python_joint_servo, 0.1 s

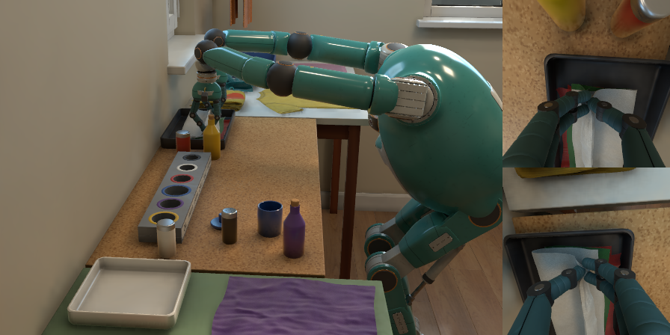R joints 123 41 -73 45 90 -95 -153, 697 -153 54, 4 -1 -100, -100 -7 -4, 0, tips 0 -10 144, 12 2 146, -12 3 145. L joints 126 30 -75 42 -88 95 44, 674 54 54, 2 0 -100, 100 8 2, 0, tips 0 11 144, 12 -1 145, -12 -2 146. Torso joints 317. Base. Camera 259 1877 663, 14 -92 -37, -99 -15 0
right.servo_j([2.146, 0.710, -1.276, 0.780, 1.569, -1.650, -2.668])
right.gripper.move(0.000)
right.move_thumb(0.000, -0.010, 0.144)
right.move_index(0.012, 0.002, 0.146)
right.move_middle(-0.012, 0.003, 0.145)
left.servo_j([2.204, 0.529, -1.310, 0.729, -1.529, 1.657, 0.761])
left.gripper.move(0.000)
left.move_thumb(0.000, 0.011, 0.144)
left.move_index(0.012, -0.001, 0.145)
left.move_middle(-0.012, -0.002, 0.146)
torso.move(0.317)
base.move(0.000, 0.000, 0.000)

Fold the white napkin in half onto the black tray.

right.servo_j([2.140, 0.712, -1.273, 0.778, 1.568, -1.641, -2.673])
right.move_thumb(0.000, 0.001, 0.140)
right.move_index(0.012, -0.006, 0.142)
right.move_middle(-0.012, -0.004, 0.142)
left.servo_j([2.201, 0.530, -1.310, 0.737, -1.529, 1.655, 0.768])
left.move_thumb(0.000, 0.000, 0.139)
left.move_index(0.012, 0.006, 0.142)
left.move_middle(-0.012, 0.007, 0.142)
